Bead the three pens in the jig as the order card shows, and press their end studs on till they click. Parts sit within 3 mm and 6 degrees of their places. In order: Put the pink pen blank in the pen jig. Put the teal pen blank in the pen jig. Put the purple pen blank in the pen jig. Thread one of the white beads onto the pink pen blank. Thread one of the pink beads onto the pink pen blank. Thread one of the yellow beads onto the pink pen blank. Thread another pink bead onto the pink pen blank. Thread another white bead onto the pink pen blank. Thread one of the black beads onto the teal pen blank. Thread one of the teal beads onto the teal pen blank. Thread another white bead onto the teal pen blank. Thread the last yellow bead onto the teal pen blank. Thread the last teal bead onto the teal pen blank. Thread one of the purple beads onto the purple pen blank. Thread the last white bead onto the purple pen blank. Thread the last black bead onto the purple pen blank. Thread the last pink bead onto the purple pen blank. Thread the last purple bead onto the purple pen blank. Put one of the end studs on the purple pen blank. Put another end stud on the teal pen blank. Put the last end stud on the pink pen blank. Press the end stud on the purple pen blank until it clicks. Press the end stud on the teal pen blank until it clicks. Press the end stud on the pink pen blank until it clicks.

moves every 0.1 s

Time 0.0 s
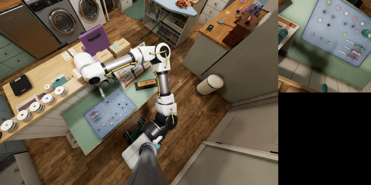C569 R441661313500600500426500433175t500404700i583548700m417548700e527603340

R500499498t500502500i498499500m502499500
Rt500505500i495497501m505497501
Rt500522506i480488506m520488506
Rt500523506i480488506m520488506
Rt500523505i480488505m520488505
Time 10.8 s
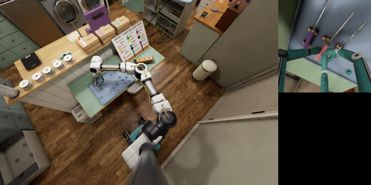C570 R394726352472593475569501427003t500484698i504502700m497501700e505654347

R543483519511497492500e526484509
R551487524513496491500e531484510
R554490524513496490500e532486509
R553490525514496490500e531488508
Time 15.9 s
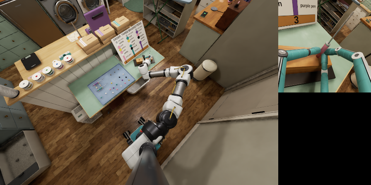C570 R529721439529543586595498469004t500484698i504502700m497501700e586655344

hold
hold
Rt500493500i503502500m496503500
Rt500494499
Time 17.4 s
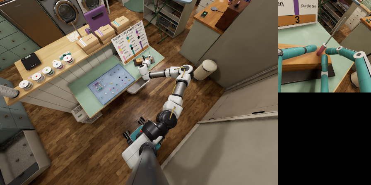C570 R528720437528543586595498470016t500473699i507504700m493504700e587655343

R490484470
R479484465497502502500
R469486462493503504500e485493508
R458491463489504507500e475489513
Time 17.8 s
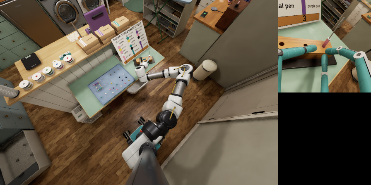C570 R520715423528548583595499468016t500473699i507504700m493504700e586654344

R451495464487505509500e468487515
R447497466485505510500
R446497467484505510500
R446498467484505510500
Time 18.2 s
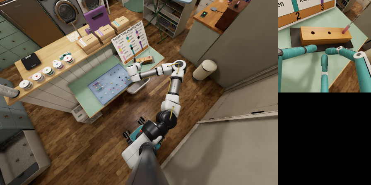C570 R501716411526566570592504462016t500473699i507504700m493504700e573650350

R446498467484506511500
R447499467484506511500e464489509
R448498467484505511500
R448498468484505511500
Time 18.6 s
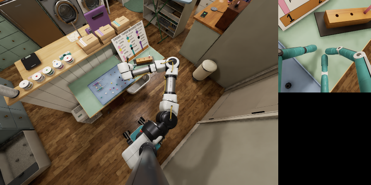C570 R482717397521582554589508454016t500473699i507504700m493504700e559646353

R447499468484505511500
R447500468484505511500
R448500468484505511500
R448499468484505511500e470498501
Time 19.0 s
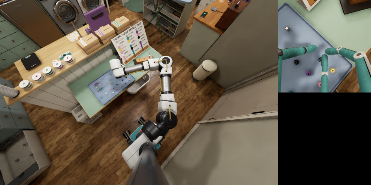C570 R464718386513592537585509448016t500473699i507504700m493504700e546645355

R448499468484505511500
R448500468484505511500
R449501468484505511500
R449501468485505511500
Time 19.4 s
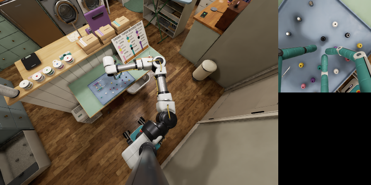C570 R442719372501599514579508439016t500473699i507504700m493504700e535646355

R448500468485505511500e472507498
R448501468485505511500e472508497
R448501468484505511500e473510496
R449501468484505511500e474514496
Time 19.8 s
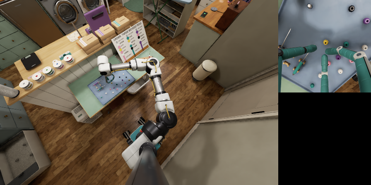C570 R422720359488599495574505433016t500473699i507504700m493504700e524648353

R450502468485505511500e474516495
R451503470485505511500e475516495
R454502472486505510500
R464501477489504508500
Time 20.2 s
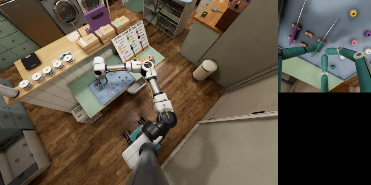C570 R406720348477595479570501428016t500473699i507504700m493504700e515653351

R475501483493502506500
R487500490496501504500
R495499495
hold
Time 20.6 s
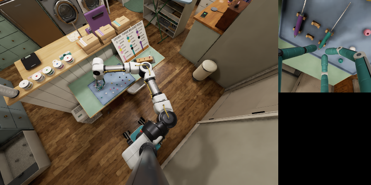C570 R399721343471592473568500427016t500473699i507504700m493504700e512655350

hold
hold
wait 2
R501500499
hold
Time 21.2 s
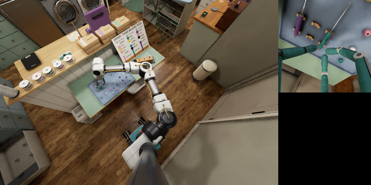C570 R400721343471592473568500427016t500473699i507504700m493504700e512656350

hold
hold
R500507499
R500515499
R500523499
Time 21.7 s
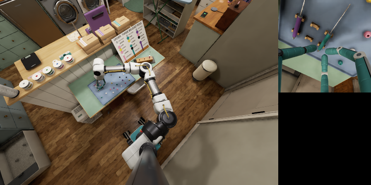C569 R400723343471592473568500427016t500473699i507504700m493504700e512657350

R499525499
R499521499e497509498
R498514500
R499506500
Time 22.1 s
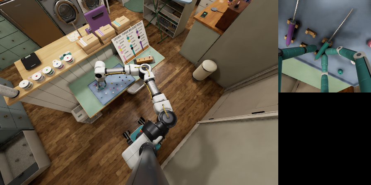C570 R399732344471592473568500427016t500473699i507504700m493504700e511661349

hold
hold
hold
Rt500502501i497499500m503498500
Rt500504501i495498500m505497500
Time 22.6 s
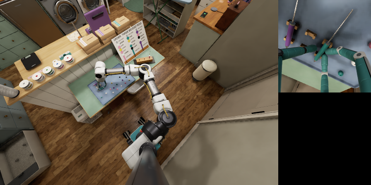C570 R399733344471592473568500427016t500473699i507504700m493504700e511661350

Rt500505500i495497500
Rt500506499
Rt500506500
Rt500505500i498499499m503499499
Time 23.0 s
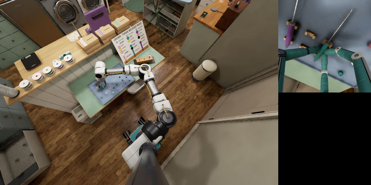C570 R399733344471592473568500427008t500481699i505502701m495502701e511661350

Rt500499500i497498498m504499498
Rt500506497i488493494m512493494
Rt500514495i479488490m521488490
Rt500519493i473485486m527485486
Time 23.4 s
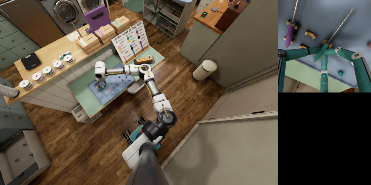C570 R399733344471592473568500427006t500482699i505502700m496501700e511661350

hold
R500497499
R500489499
R502480500501499500500
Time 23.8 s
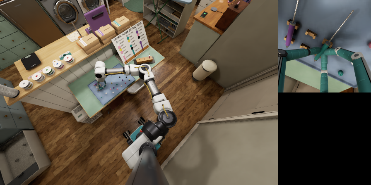C570 R399732344471592473568500427003t500483698i504501700m497501699e511661350

R508472504503499498500
R517470509505499496500
R530474518509498493500
R541481525512497490500e518478505
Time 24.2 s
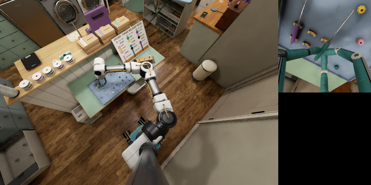C569 R405722348476595478569502428003t500483698i504501700m497501700e514655351

R548486531514497488500e521478505
R550488532515497488500e521480505
R551489532515497487500
R551489532515497487500
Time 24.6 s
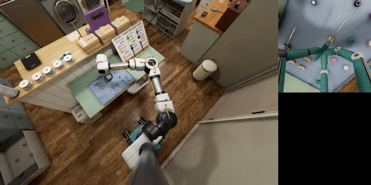C569 R421719360488599493572504431003t500483698i504501700m497501700e523647353

R551489532515497487500
R551489532515496488500e523488502
R551489532516496488500
R551489531516497488500
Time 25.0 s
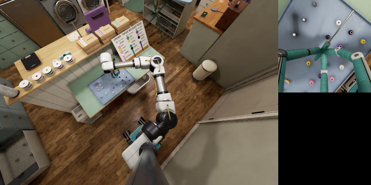C570 R443715376504599515576507436003t500483698i504501700m497501700e532643354

R551491531515497487500
R550490532515497487500
R550490532515497487500e525496500
R551490531516497488500e528495499
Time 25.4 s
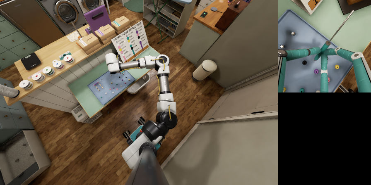C570 R463711389518592534580507440003t500483698i504501700m497501700e541641354

R551491532516497488500
R551492532515497488500
R551492532515497487500
R551492532515497487500
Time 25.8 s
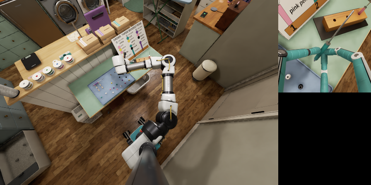C570 R482708403529580552583506445003t500483698i504501700m497501700e552641354

R551493533516497488500
R550496535516497488500e528508496
R546501537516497488500e524508496
R541506538515497488500
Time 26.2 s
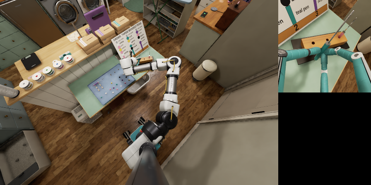C570 R501706418538564567586504449003t500484698i504501700m497501700e562643352

R535510537514497489500
R531513536513497489500
R523512529511497492500
R515509522508498494500
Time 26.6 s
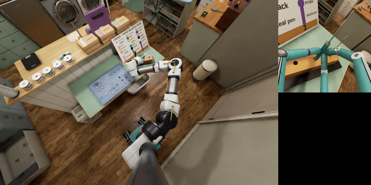C570 R512709432542547578588500452003t500484698i504501700m497501700e566648352

R508505511505499497500
hold
hold
hold
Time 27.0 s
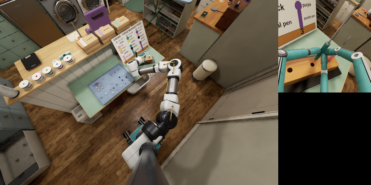C570 R514710435543542580588500453003t500484698i504501700m497501700e566649352

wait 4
R499497498
hold
hold
hold
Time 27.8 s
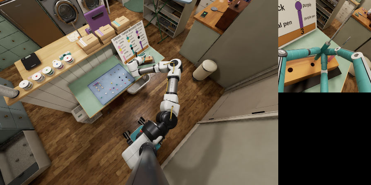C570 R514710435543542580588500453003t500484698i504501700m497501700e566649352

R500505498
R501511497499500499500
R501514497
R500512498
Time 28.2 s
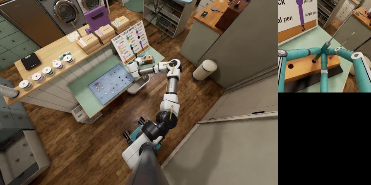C570 R514714435543543580588499453003t500484698i504501700m497501700e565650352

R500511498
R500511498
R500512499
R500511499e496503501
